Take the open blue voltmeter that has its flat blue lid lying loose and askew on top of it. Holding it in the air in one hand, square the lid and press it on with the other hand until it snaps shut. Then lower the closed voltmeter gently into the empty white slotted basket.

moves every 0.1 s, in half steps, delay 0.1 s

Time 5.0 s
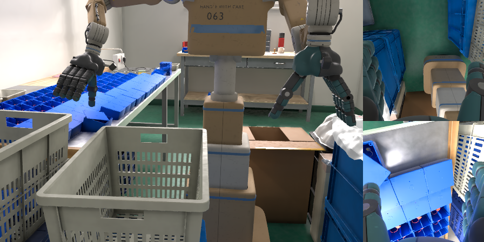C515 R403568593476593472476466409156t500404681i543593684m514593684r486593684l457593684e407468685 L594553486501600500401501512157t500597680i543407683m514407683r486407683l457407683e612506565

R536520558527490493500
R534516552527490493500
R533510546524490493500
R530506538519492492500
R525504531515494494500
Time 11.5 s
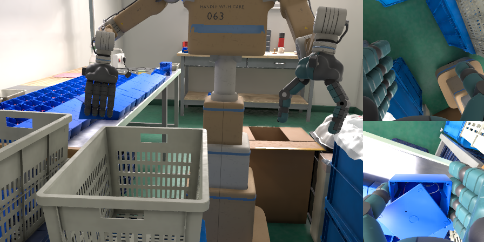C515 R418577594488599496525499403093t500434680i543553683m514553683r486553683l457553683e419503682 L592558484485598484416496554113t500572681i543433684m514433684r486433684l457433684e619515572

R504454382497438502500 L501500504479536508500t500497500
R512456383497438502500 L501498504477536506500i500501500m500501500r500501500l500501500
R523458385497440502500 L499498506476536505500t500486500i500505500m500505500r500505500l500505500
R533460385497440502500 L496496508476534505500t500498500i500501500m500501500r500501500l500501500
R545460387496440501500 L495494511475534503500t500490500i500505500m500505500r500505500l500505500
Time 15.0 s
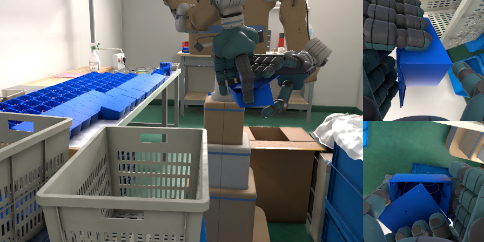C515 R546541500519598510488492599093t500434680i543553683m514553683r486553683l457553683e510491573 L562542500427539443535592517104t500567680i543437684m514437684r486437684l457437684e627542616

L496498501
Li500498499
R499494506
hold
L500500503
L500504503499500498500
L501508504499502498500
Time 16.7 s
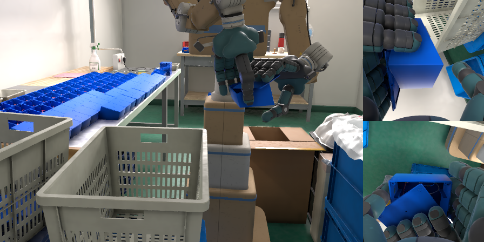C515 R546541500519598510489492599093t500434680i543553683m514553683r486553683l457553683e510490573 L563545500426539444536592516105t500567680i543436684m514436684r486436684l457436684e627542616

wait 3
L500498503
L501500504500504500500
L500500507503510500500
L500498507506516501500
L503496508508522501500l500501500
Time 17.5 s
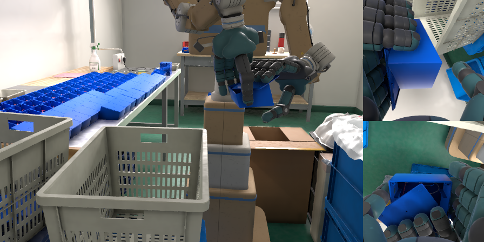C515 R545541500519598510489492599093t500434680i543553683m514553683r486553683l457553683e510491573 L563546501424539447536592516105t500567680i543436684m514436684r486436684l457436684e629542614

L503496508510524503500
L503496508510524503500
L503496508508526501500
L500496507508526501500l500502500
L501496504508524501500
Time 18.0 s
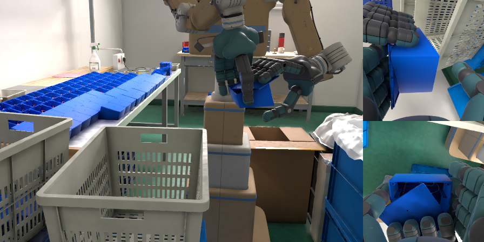C515 R545541500518598510489492599093t500434680i543553683m514553683r486553683l457553683e510491573 L564545502414540470538592514105t500567680i543436684m514436684r486436684l457436684e635536604

L501498504508524501500r500501500
L501498502508526501500
L497498500508526501500
L496498498510524500500
L494500499510524500500
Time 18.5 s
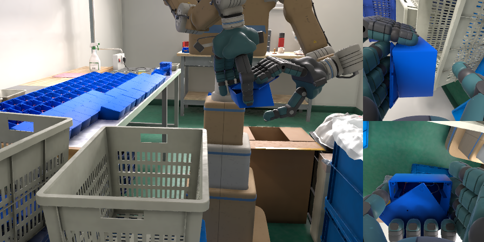C515 R545541500518598510489492599093t500434680i543553683m514553683r486553683l457553683e510491573 L565545502408539493538592512106t500567680i543436684m514436684r486436684l457436684e635528591

L494498499507520500500
L496498501507516500500
hold
Lr500502500
Lr500501500
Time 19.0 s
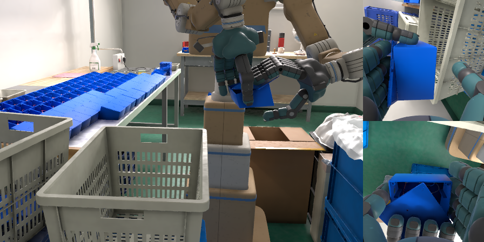C515 R545541500519598510489492599093t500434680i543553683m514553683r486553683l457553683e510491573 L564545501408537508538592512106t500567680i543436684m514436684r486436684l457436684e631520580

Ll500503499
L498496504500500500500
L495494503
L494494502499498498500
L494494502497488495500
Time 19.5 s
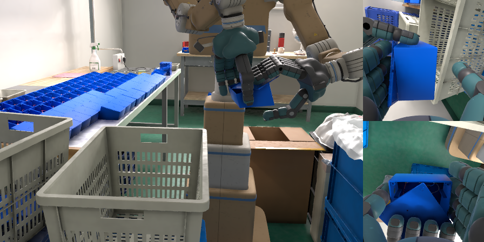C515 R546541500519598510489492599093t500434680i543553683m514553683r486553683l457553683e510491573 L564545502407537508538592512105t500567680i543436683m514436683r486436683l457436683e631521580

L494494502492478496500
L495496503488472497500
L497496502486468498500l500502500
L497496502486466498500l500501500
L495498503486464498500
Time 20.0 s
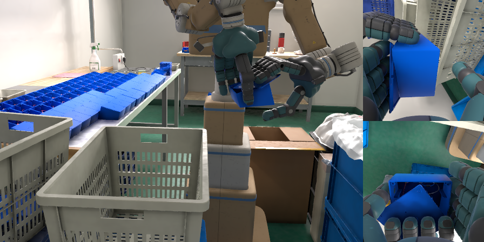C515 R546541500519598510489492599093t500434680i543553683m514553683r486553683l457553683e510491573 L563545501410540483539591512105t500567680i543437683m514437683r486437683l457437683e634529592

L495498503487468499500l500499500
R497496507 L497500502489472498500
L498502501492480499500
L500502503494490499500
L500502503497496500500
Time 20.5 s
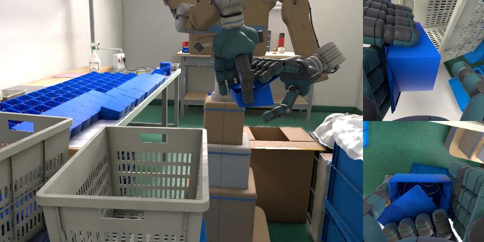C515 R545541500519598510489492599093t500434680i543553683m514553683r486553683l457553683e510491573 L563545500418539458537592513105t500567680i543436684m514436684r486436684l457436684e633538607

L500500503
hold
hold
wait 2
L500498503500502500500
L501500504503506500500
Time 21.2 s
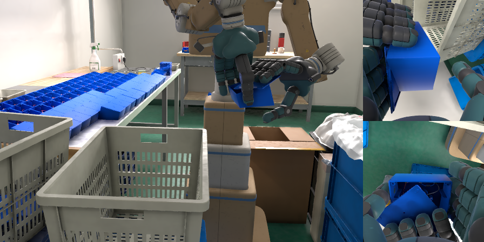C515 R546541500519598510489492599093t500434680i543553683m514553683r486553683l457553683e510491573 L563546500418539457537592512105t500567680i543436684m514436684r486436684l457436684e632539609

L499498506504514502500
L499496508506520501500m500501500l500501500
L500496510508526501500
L500496510510528503500
L501496509510528503500
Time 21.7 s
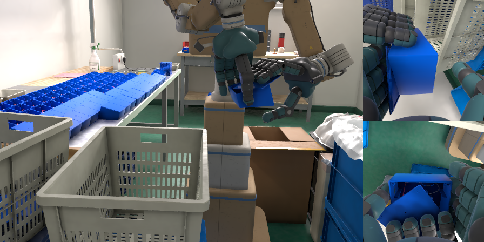C515 R546541500518598510489492599093t500434680i543553683m514553683r486553683l457553683e510491573 L564546502412539473538592511106t500567680i543436684m514436684r486436684l457436684e635535602

L500496507508526501500
L502496506508526501500m500502500r500502500l500502500
L502496506508528501500
L501496504508528501500
L498498501508526501500
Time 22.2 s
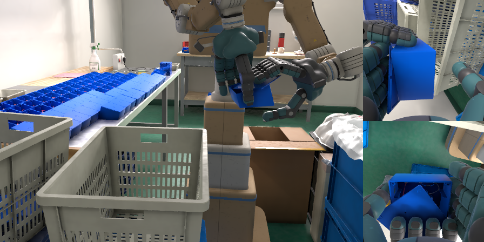C515 R546541500518598510489492599093t500434680i543553683m514553683r486553683l457553683e510491573 L564546503407538499537592509106t500567680i543436684m514436684r486436684l457436684e634527588

L498498501508526501500
L496498501508528501500
L496498501507526500500i500502500
L494498502504520499500m500502500
L496496505503514498500r500502500l500502500
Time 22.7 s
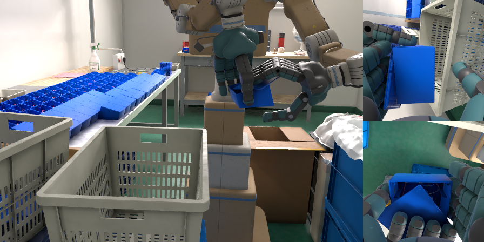C515 R545542500518598510489492599093t500434680i543553683m514553683r486553683l457553683e510492574 L564546502409534524536593508105t500567680i543436683m514436683r486436683l457436683e626512571

Lm500502500
Lr500503500l500503500
hold
Lm500502500
L497492510500500500500m500502500
L495488506
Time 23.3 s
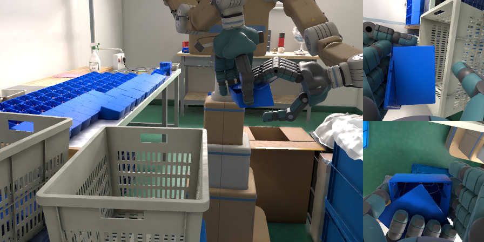C515 R546541500518598510489492599093t500434680i543553683m514553683r486553683l457553683e510491574 L564546502410534528537593507105t500567680i543436683m514436683r486436683l457436683e623506566

L493486505499496498500m500502500r500502500l500502500
L495488503495486496500
L500492503490476497500i500499500m500499500r500499500l500499500
L501494502487468499500
L500494503486464500500
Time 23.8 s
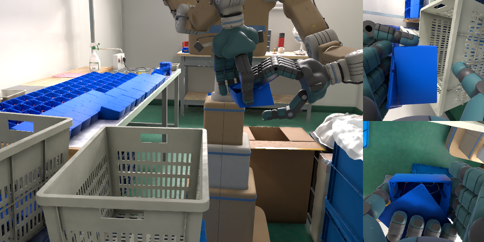C515 R545541500519598510489492599093t500434680i543553683m514553683r486553683l457553683e510491573 L563544501409536519538592507104t500567680i543438683m514438683r486438683l457438683e627514573

L497494502484460499500
L494494499482458498500
L494496499482456498500
L496496501483458500500
L498498501484462499500
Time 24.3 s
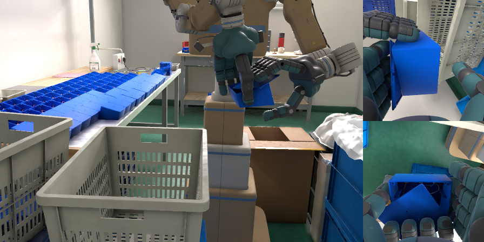C515 R545541500519598510489492599093t500434680i543553683m514553683r486553683l457553683e510491573 L563544500410539480538592507104t500567680i543437683m514437683r486437683l457437683e635531595

L498502501487470499500
L498504501491482501500
L500504503496492501500
hold
L500500503
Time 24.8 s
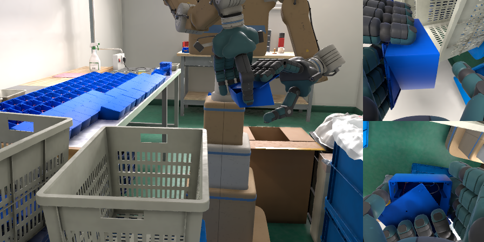C515 R546541500519598510489492599093t500434680i543553683m514553683r486553683l457553683e510491573 L563545499418536456537593507105t500567680i543437683m514437683r486437683l457437683e633539608

L500498503
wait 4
L500498503
hold
L499498506500502500500
L500498510503506500500
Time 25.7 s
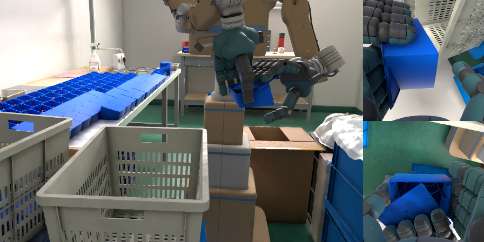C515 R546541500519598510489492599093t500434680i543553683m514553683r486553683l457553683e510491573 L564546499418536456537593507105t500567680i543436683m514436683r486436683l457436683e633539609

L500498510503508500500
L500496510503512500500
L500496507504514502500
L501496504504514502500
L501498504503512500500
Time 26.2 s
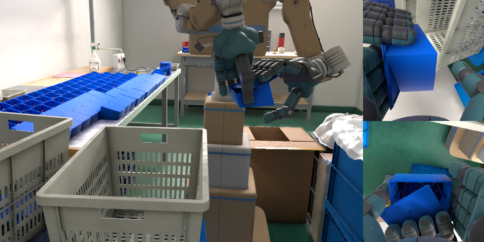C515 R546541500519598509489493599093t500434680i543553683m514553683r486553683l457553683e510491573 L564546501414536465536593507106t500567680i543436683m514436683r486436683l457436683e635537605

L501496504502508499500i500501501
hold
Lm500501501
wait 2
L498498504500500500500m500502500
L498498504503500500500i500502500
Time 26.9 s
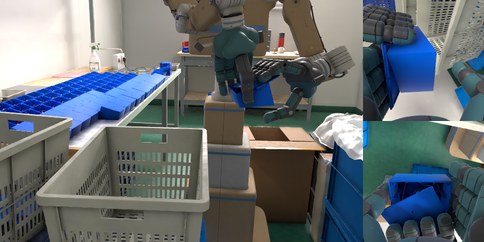C515 R546541500519598509489493599093t500434680i543553683m514553683r486553683l457553683e510491573 L564546501412537470537593507106t500567680i543435684m514435684r486435684l457435684e636535602

L497498507506502501500
L499498506506506501500
L501498504504514499500m500502500
L502496503506520501500
L502496503507524503500i500502500
